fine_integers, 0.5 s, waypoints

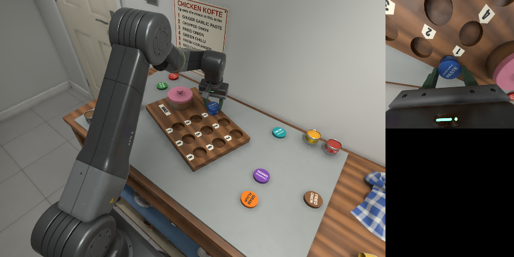R 723 107 78, 16 6 -99, -33 94 0, 55. Base. Camera 79 -293 701, 55 44 -71, 63 -78 0
72332,10720,7764,-5014,29292,413,5459,0,0,0

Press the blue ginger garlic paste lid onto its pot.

72290,10712,7625,-5012,29280,417,4268,9,-9,0
